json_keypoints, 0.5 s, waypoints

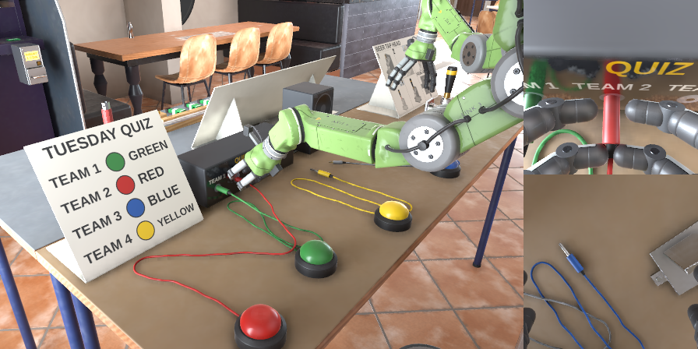R 467 -514 186, 15 3 -99, -57 -81 -11, 126, tips 18 -74 147, 18 74 147, -18 74 147, -18 -74 147. L 599 174 49, 66 0 -75, 0 -100 -1, 18, tips 18 17 131, 18 -17 130, -18 -9 129, -18 10 129. Base. Camera -78 876 546, 59 -68 -44, -75 -66 0
{"right": {"points": [448.5, -516.7, 304.4, 508.2, -454.1, 193.7, 425.0, -573.1, 177.9], "thumb": [18.4, -73.8, 146.7], "index": [18.4, 73.6, 146.7], "middle": [-18.4, 73.6, 146.7], "ring": [-18.4, -73.6, 146.7]}, "left": {"points": [519.8, 173.4, 139.2, 598.8, 154.5, 48.8, 598.9, 192.7, 49.0], "thumb": [18.4, 17.2, 130.8], "index": [18.4, -17.0, 130.5], "middle": [-18.4, -9.0, 128.9], "ring": [-18.4, 10.1, 128.8]}, "base": [0.0, 0.0, 0.000]}

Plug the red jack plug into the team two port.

{"right": {"points": [451.6, -516.6, 303.2, 511.0, -454.0, 192.4, 427.8, -573.0, 176.7]}, "left": {"points": [512.0, 173.3, 140.7, 592.0, 154.2, 51.3, 592.2, 192.4, 51.4], "thumb": [18.4, 17.7, 130.8], "index": [18.4, -16.9, 130.5], "middle": [-18.4, 1.9, 122.5], "ring": [-18.4, -2.6, 122.7]}, "base": [0.6, 0.0, -0.001]}
